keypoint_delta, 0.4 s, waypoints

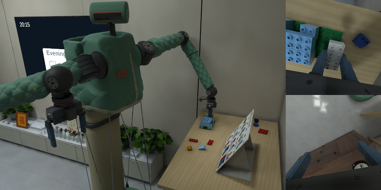R -276 432 760, 0 100 0, 65 0 76, 110. L 526 906 1866, 0 100 0, 46 0 89, 30. Base. Camera 970, -1 35 94, 100 4 0

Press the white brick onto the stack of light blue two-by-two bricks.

R499501499500499500500499500 L499508500497501491505501508 B500500500
